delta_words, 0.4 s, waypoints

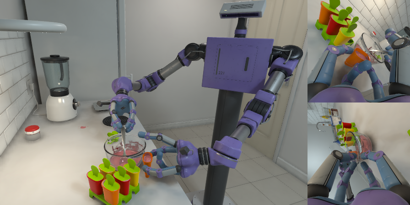R -122 386 778, 16 49 -85, 64 61 47, 25, tips 0 -22 178, 22 0 179, 0 22 178, -22 0 179. L -3 435 603, -96 25 15, -24 -97 4, 65, tips 0 110 179, 37 -1 179, 0 25 125, -35 1 179. Camera 497, 1 32 95, 100 -3 0

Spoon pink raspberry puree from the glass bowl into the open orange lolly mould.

R right 1 down 5 near 6 close 8t500504500i495500500m500496500r505500500 L right 0 close 1t500500500i499500500m500500500r501500499
